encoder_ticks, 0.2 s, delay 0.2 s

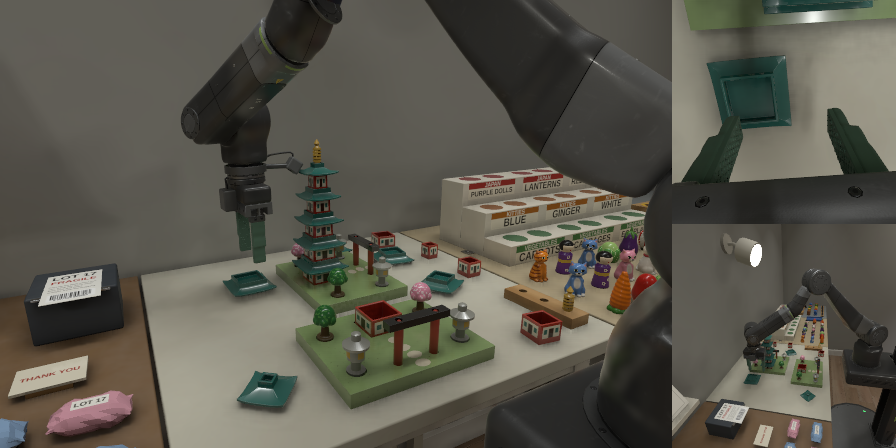R joints -25 57 63 0 61 112, 651 202 88, 0 -1 -100, -100 -5 0, 66. Torso joints 474. Base. Camera -72 392 333, 86 -43 -26, -45 -89 -2
1765,2692,2763,2044,2741,3325,66,474,0,0,2048

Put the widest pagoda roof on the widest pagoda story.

1777,2756,2681,2044,2754,3312,66,474,0,0,2048
